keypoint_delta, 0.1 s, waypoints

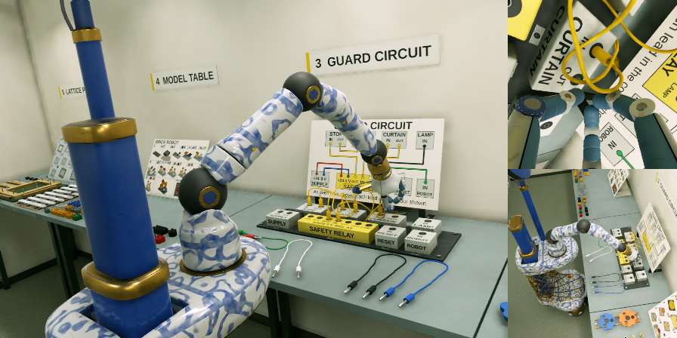R 399 478 1304, 34 80 49, 45 -60 67, 9, tips 0 -19 147, 8 4 144, -8 4 144. Base. Camera 1322, -3 24 97, 99 12 0

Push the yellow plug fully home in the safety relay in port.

R481450498487514484507490513t500497500i512508503m488508503 B500500500
